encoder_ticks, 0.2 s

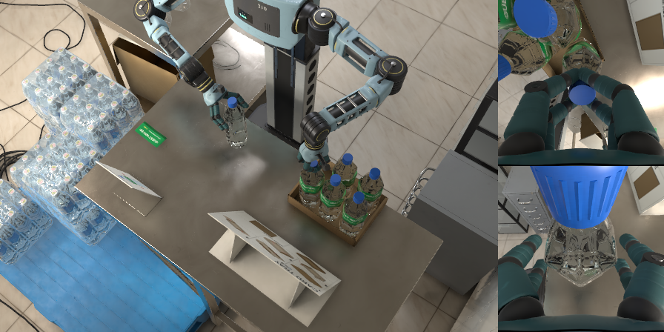R joints 51 39 -79 116 74 -39 68, 369 73 168, 3 79 -61, 100 -4 0, 94, tips 19 -56 131, 19 55 131, -19 55 132, -19 -55 131. L joints 85 86 -80 105 -90 96 -11, 417 440 269, 0 2 -100, 86 -51 -2, 0, tips 20 3 129, 19 -7 130, -19 -7 129, -19 9 130. Torso joints 835. Base. Camera 1164 836 1840, -35 -31 -88, -59 80 -5
2627,2496,1146,3369,2886,1600,2821,94,19,-56,131,19,55,131,-19,55,132,-19,-55,131,3013,3021,1142,3244,1019,3136,1917,0,20,3,129,19,-7,130,-19,-7,129,-19,9,130,835,0,0,2048

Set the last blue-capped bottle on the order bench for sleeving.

2626,2497,1146,3371,2886,1601,2821,94,19,-56,131,19,55,131,-19,55,132,-19,-55,131,3007,3024,1139,3248,1016,3127,1919,0,18,-23,111,19,35,93,-19,30,98,-19,-30,97,835,0,0,2048
